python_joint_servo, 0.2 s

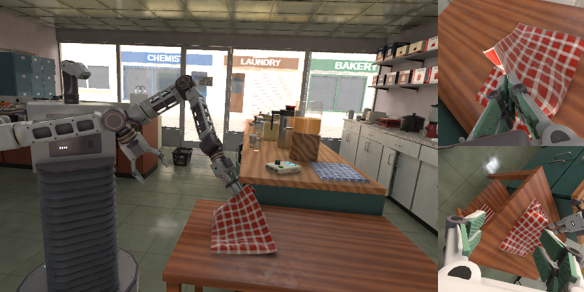R joints 90 12 -79 86 -86 68 -96, 547 201 992, 6 55 -83, 15 82 55, 88. L joints -22 130 -7 108 63 -22 71, 632 527 888, 66 18 -73, 16 -98 -9, 2. Torso joints 229. Camera 1437 -129 1295, -80 56 -21, 56 83 5
right.servo_j([1.574, 0.203, -1.377, 1.504, -1.493, 1.185, -1.682])
right.gripper.move(0.088)
left.servo_j([-0.391, 2.268, -0.118, 1.892, 1.099, -0.378, 1.236])
left.gripper.move(0.002)
torso.move(0.229)

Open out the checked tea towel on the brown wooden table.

right.servo_j([1.544, 0.189, -1.367, 1.487, -1.513, 1.114, -1.677])
left.servo_j([-0.330, 2.157, -0.116, 1.959, 0.812, -0.450, 1.287])
left.gripper.move(0.000)
torso.move(0.228)
